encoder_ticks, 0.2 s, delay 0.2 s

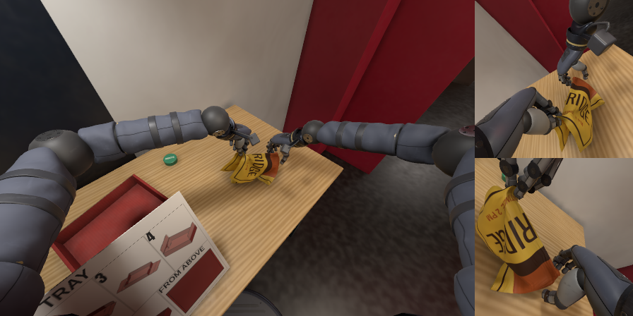R joints 86 36 -115 77 87 -26 8, 640 -160 861, 0 0 -100, 79 61 0, 48, tips 15 14 124, 21 77 126, 4 78 126, -13 77 122, -28 80 110. L joints 78 23 -89 93 54 -59 45, 582 -14 953, 0 0 -100, -85 53 0, 0, tips 16 -41 125, 24 -54 127, 4 -51 125, -13 -47 122, -28 -49 109. Torso joints 728. Base. Head 0 49. Camera 128 0 1437, 66 0 -75, 0 -100 0
3021,2455,740,2926,3039,1757,2143,48,15,14,124,21,77,126,4,78,126,-13,77,122,-28,80,110,2939,2314,1041,3104,2660,1377,2559,0,16,-41,125,24,-54,127,4,-51,125,-13,-47,122,-28,-49,109,728,0,0,2048,2047,2604

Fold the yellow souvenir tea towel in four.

3053,2482,758,2957,3052,1720,2132,50,15,14,124,21,79,125,4,79,126,-13,80,122,-27,82,109,2958,2339,1045,3125,2684,1370,2548,0,19,-72,110,19,-33,118,5,-44,121,-12,-47,122,-28,-49,109,731,0,0,2048,2047,2605
